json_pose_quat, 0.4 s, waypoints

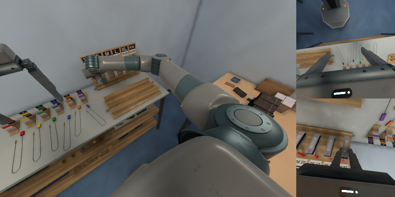R 826 -99 179, 70 -1 -71, 1 100 0, 27. L 473 131 372, 0 0 -100, 0 100 0, 128. Base. Camera 119 -46 621, 53 -39 -75, -60 -80 0
{"right": {"position": [0.826, -0.099, 0.179], "rotation": [0.380, 0.003, 0.925, -0.003], "gripper": 0.027}, "left": {"position": [0.473, 0.131, 0.372], "rotation": [0.001, 0.000, -1.000, -0.001], "gripper": 0.128}, "base": [0.000, 0.000, 0.000]}

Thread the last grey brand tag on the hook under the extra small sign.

{"right": {"position": [0.832, -0.100, 0.179], "rotation": [0.381, 0.003, 0.924, -0.003], "gripper": 0.024}, "left": {"position": [0.473, 0.131, 0.373]}}
